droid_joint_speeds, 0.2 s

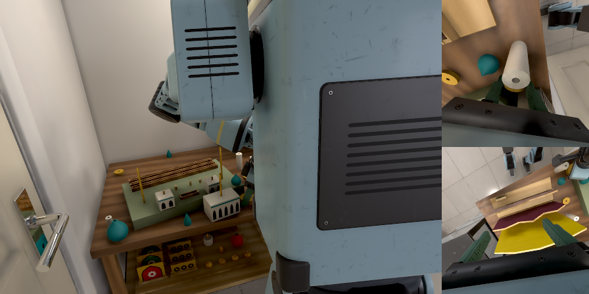R joints 100 38 -82 125 -86 96 -93, 341 -132 279, 0 0 -100, 0 100 0, 110. L joints 79 24 -120 124 -129 92 0, 243 152 16, 13 32 -94, -93 38 0, 44. Torso joints 506. Base. Camera -451 261 513, 91 -5 -41, -7 -100 -5

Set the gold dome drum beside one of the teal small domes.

[0.00, 0.00, 0.00, 0.00, 0.00, 0.00, 0.00, 0.00, 0.00, 0.00, 0.00, 0.00, 0.00, 0.00, 0.00, 0.46, 0.000, 0.000, 0.000, 0.00]
